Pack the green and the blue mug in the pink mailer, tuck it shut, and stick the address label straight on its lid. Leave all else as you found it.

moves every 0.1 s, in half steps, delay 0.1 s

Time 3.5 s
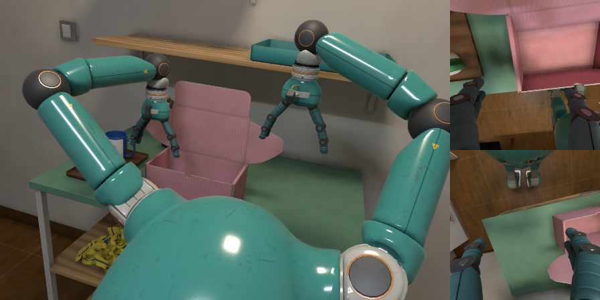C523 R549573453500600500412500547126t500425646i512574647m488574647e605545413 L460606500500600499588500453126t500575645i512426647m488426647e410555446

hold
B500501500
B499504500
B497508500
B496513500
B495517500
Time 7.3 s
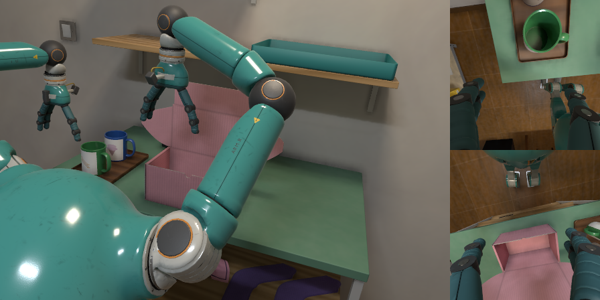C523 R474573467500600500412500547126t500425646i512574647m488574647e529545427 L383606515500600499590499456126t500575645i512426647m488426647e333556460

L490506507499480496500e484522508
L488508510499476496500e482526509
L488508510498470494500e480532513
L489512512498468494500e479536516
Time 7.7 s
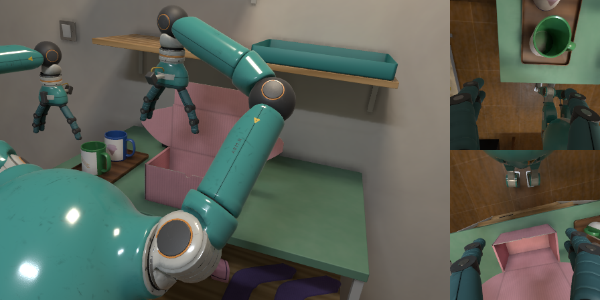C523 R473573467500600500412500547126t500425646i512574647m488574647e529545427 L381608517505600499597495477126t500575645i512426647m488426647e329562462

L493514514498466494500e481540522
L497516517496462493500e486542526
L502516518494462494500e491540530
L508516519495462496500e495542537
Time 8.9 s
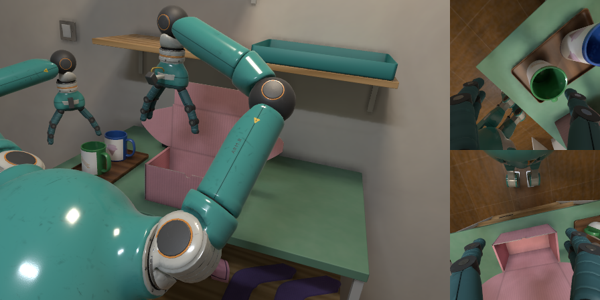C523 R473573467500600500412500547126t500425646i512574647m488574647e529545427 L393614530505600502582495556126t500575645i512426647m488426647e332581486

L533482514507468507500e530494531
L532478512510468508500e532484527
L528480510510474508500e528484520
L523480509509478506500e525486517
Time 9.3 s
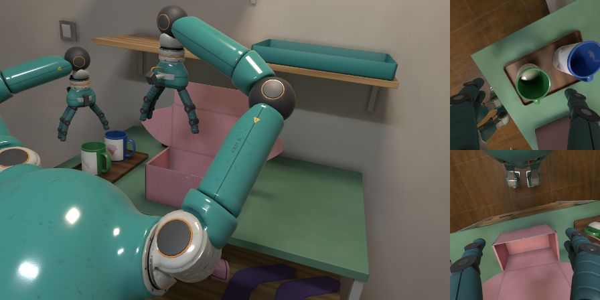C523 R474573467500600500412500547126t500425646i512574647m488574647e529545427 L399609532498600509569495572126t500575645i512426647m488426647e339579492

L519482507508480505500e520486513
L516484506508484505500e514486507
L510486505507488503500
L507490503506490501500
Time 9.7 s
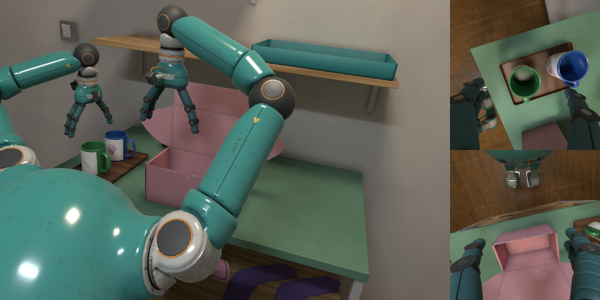C523 R474573467500600500412500547126t500425646i512574647m488574647e529545427 L402606534494599514560492580126t500575645i512426647m488426647e343576494

hold
L502498499
hold
hold
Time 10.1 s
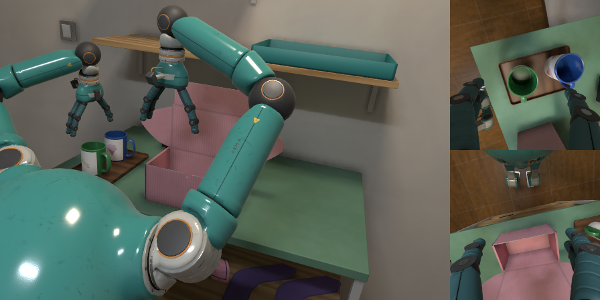C523 R473573467500600500412500547126t500425646i512574647m488574647e529545427 L402605534493599515559492580126t500575645i512426647m488426647e343576495

R517498503501508504500t500501500i500499500m500499500 L500512500498500501500t500498500i500502500m500502500
R538494506501516509500t500510500i500490500m500490500 L501524502494500502500t500490500i500510500m500510500
R569490510503528515500t500512500i500488500m500488500 L503532501491500501500t500488500i500512500m500512500
R593488514506540520500t500511499i500489499m500489499 L503534501491500501500t500493500i500502500m500502500
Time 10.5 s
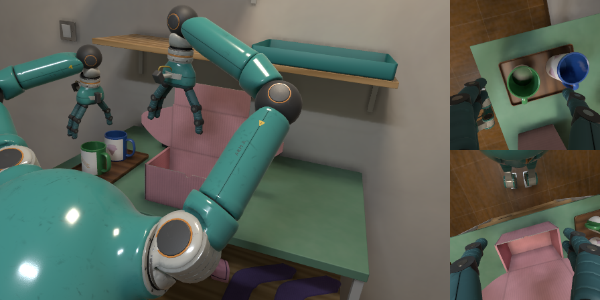C523 R481572469493600502418494557114t500434646i512565647m488565647e536547424 L402610534493599511559495581114t500566646i512435647m488435647e344577495

R608486515505548523500t500508499i500490499m500490499e572524446 L503530501491500501500t500493501i500504501m500504501
R615484518505550526500t500506500i500496500m500496500e565524443 L503524501494500502500t500502500i500503500m500503500
R617484519506552527500t500506500i500495500m500495500e561528443 L502516499496502501500t500500499i500504499m500504499
R616484517505552526500t500501501e551528450 Lt500499499i500502499m500502499
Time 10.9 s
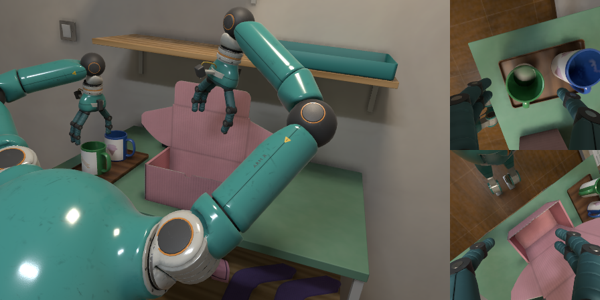C523 R505568473476596511448477582097t500443646i512557647m488557647e551553412 L403615534492599506559500580108t500564646i512439647m488439647e344577496

R616484517506552524500t500507502i500488501m500488501e541526454 L500500500500500500500t500488501i500507501m500507501
R615484518506552524500t500501500i500498500m500498500e533524459 Lt500499500i500501500m500501500
R616484517505552526500t500502500i500497500m500497500e527522465 Lt500494501i500506501m500506501
R614484516505550526500t500499499i500504500m500504500e522518471 Lt500504499i500497499m500497499
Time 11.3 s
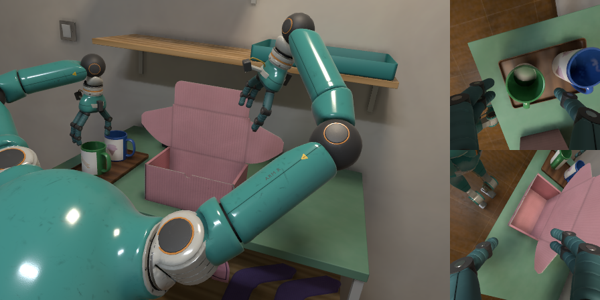C523 R531564478465590527489468594088t500446646i512551647m488551647e559558404 L403615534492599506559500580099t500558646i512442647m488442647e344578496

R606486516506548524500t500500499i500503500m500503500e516514477 Lt500503499
R598486515506544520500
R571490511504534514500
R546494508502522511500
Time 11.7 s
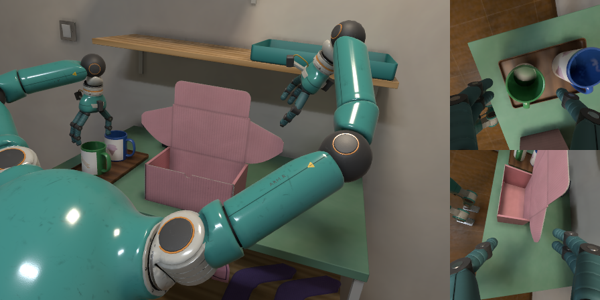C523 R551561481462582542524465591090t500446646i512553647m488553647e561561400 L403615534492599506559500580104t500561645i512440646m488440646e344578496

R522498505502510506500
hold
hold
hold
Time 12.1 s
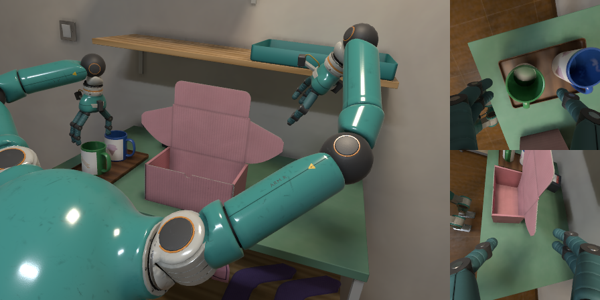C523 R554561482461581544529465589090t500446645i512553647m488553647e562561400 L403615534492599506559500580105t500561645i512440646m488440646e344578496

L500510500t500494500i500505500m500505500
L500522500t500486500i500513500m500513500
L500536500i500513500m500513500
L500546500i500513500m500513500
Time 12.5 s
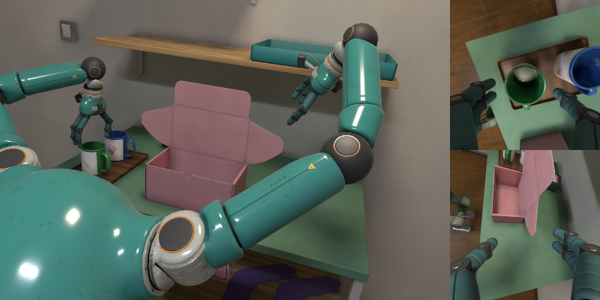C523 R554561482461581544529465589090t500446645i512553647m488553647e562561400 L403621534492599506559500580081t500549645i512451646m488451646e343579496

L501550502i500512500m500512500
L501546502t500503500i500505500m500505500
L500536500t500501500m500503500
R500500500 L501524502t500487500i500512499m500512499
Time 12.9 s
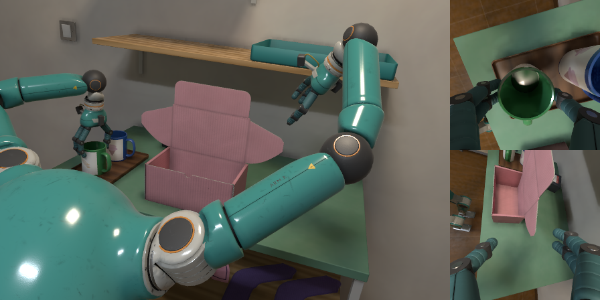C523 R554561482461581544529465589090t500446645i512553647m488553647e562561400 L403629534492599506559500580078t500551645i512456646m488456646e342581495

L501510502t500474498i500522498m500522498
Lt500472497i500525497m500525497
Lt500469495i500529495m500529495
R501500502 L501504502t500467494
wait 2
Rt500506500i500497500m500497500 L501494502
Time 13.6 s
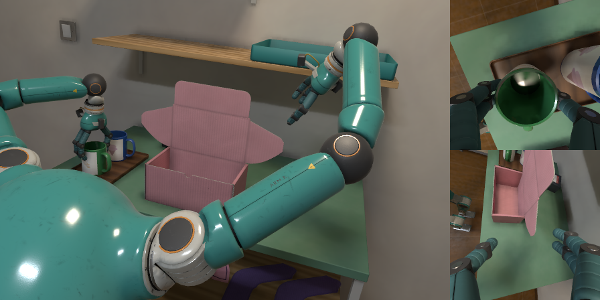C523 R554561482461581544529465589090t500446645i512553647m488553647e562561400 L403630534492599506559500580073t500548645i512458646m488458646e342581495

Rt500513500i500489500m500489500 L504482499
Ri500489500m500489500 L516464492502502499500
Ri500489500m500489500 L531448482502504499500
Rt500504500i500488500m500488500 L553442472500506500500e535474517
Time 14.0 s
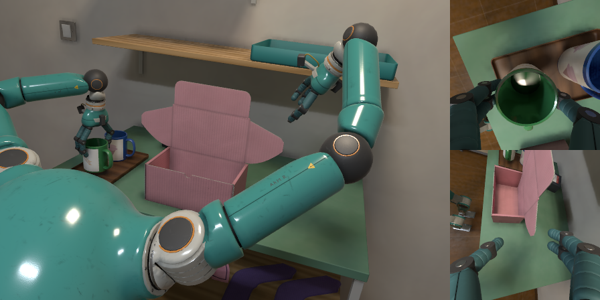C523 R554561482461581544529465589068t500458646i512543647m488543647e562561400 L406623532492599507561499580073t500548645i512458646m488458646e344579497

Rt500503500i500488500m500488500 L571442466500508500500
Rt500506500i500488500m500488500 L579440460500510500500
Rt500511500i500488500m500488500 L582440458499512498500
Rt500512500i500494500m500494500 L586442463499512498500
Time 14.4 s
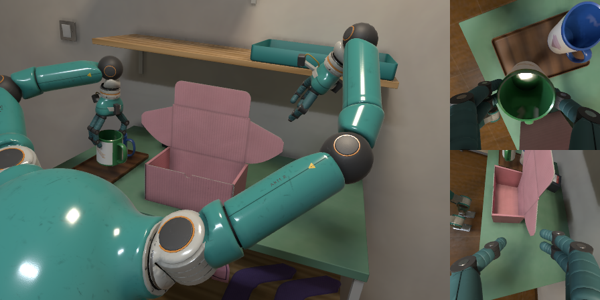C523 R554561482461581544529465589047t500464646i512529647m488529647e562561400 L423611524493600507566500575073t500548645i512458646m488458646e357573502

Rt500512500i500494500m500494500 L588444466500512500500e581462518
Rt500507498i500493498m500493498 L589444468500510500500e586458511
Rt500503500i500498500m500498500 L590444470500510500500
Rt500506499i500495499m500495499 L592454469500512500500
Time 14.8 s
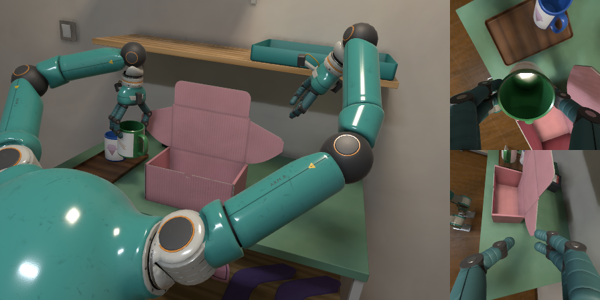C523 R554561482461581544529465589029t500475645i512521646m488521646e562561400 L443599517493599507572500569073t500548645i512458646m488458646e376565506

Rt500513496i500491497m500491497 L594464465500512500500
Rt500500501i500501500m500501500 L596476461499512498500
L597486458499512498500
Ri500506502m500506502 L600494459502512499500e589482482
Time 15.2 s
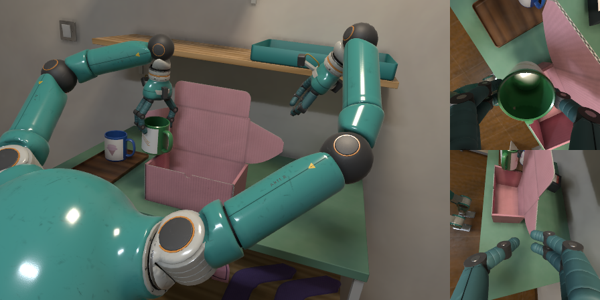C523 R554561482461581544529465589024t500479645i512520646m488520646e562561400 L464593509494600507578500562073t500548645i512458646m488458646e396560505

L599498461502512499500e590486477
Rt500499500 L602504469502514499500e593496475
L603508478500514500500e597504470
L600508485499512498500e594506465
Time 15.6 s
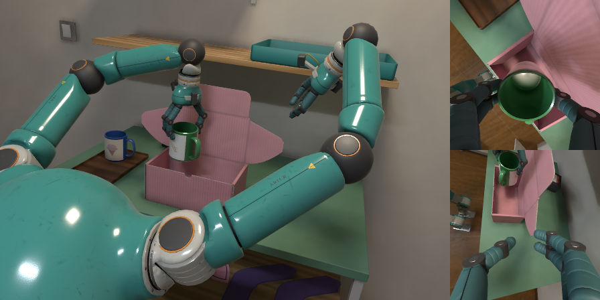C523 R554561482461581544529465589029t500476646i512522647m488522647e562561400 L486594502494599509584500554073t500548645i512458646m488458646e418559499

L592508487501510497500
L568506491502508499500
L543504493
L519500497
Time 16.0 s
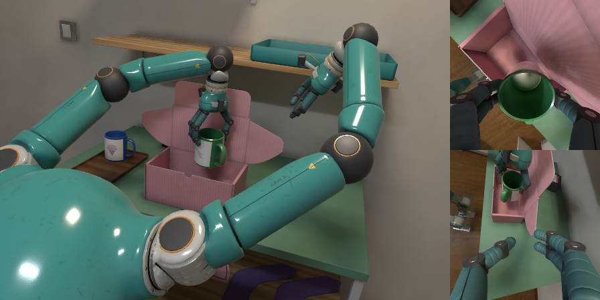C523 R554561482461581544529465589029t500476646i512522647m488522647e562561400 L502596500495599509587500549073t500548645i512458646m488458646e433561492

L504498499
hold
L500498500
L500500500
L498512501500502500500
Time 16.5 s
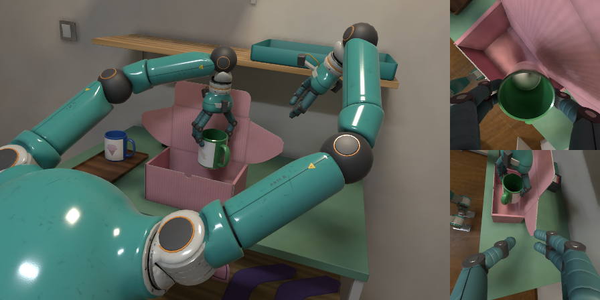C523 R554561482461581544529465589029t500476646i512522647m488522647e562561400 L503596500495599509587500549073t500548645i512458646m488458646e434561492

L495526503
L494548506
L496568505
L498580501
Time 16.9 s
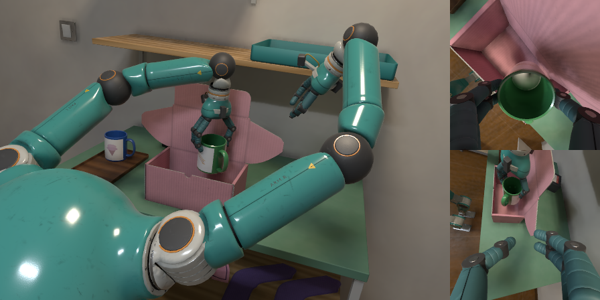C523 R554561482461581544529465589029t500476646i512522647m488522647e562561400 L502607501495599509587500549073t500548645i512458646m488458646e431565496

L500582500
L500574500
L500560500
L500542500
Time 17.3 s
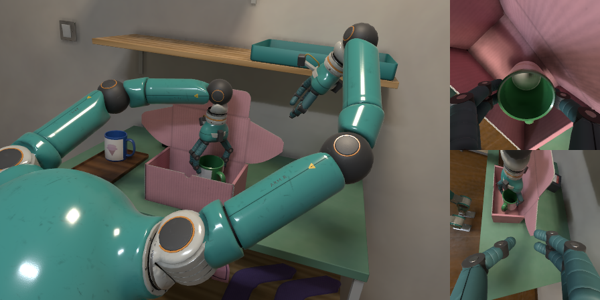C523 R554561482461581544529465589029t500476646i512522647m488522647e562561400 L502623501495599509587500549073t500548645i512458646m488458646e430573501

L500528500
L500514500
L500508500
hold
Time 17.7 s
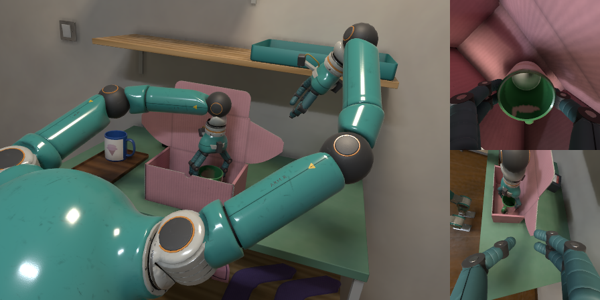C523 R554561482461581544529465589029t500476646i512522647m488522647e562561400 L501628501496599509587500549073t500548645i512458646m488458646e429575502

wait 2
Lt500483499i500514499m500515499
Lt500501500i500501500m500500501
Lt500501500i500499500m500499500
L502500499t500502500i500497500m500497500
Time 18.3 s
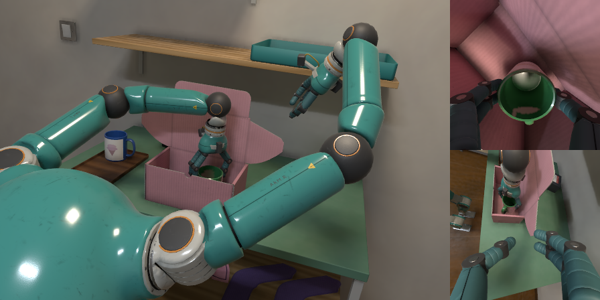C523 R554561482461581544529465589029t500476646i512522647m488522647e562561400 L501628501495600509587500549077t500551645i512457646m488457647e430575502

L502494499t500503500i500496500m500496500
L499486498t500507500i500490500m500490500
L499470498t500513500i500484500m500485500
L497454499t500508500i500487500
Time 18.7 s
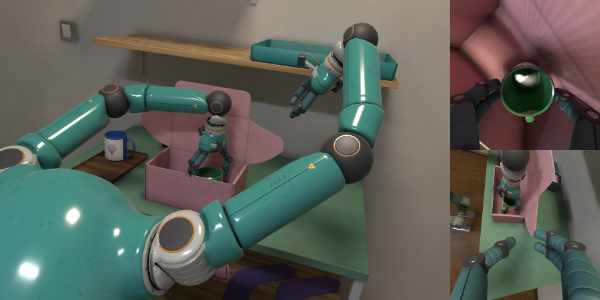C523 R554561482461581544529465589029t500476646i512522647m488522647e562561400 L502623501496600509587500549099t500560646i512444647m488444647e430573502

L487438499500496500500
L470434498500492500500e475462495
L438444497500486500500e445460507
L410462497500480500500m500499500
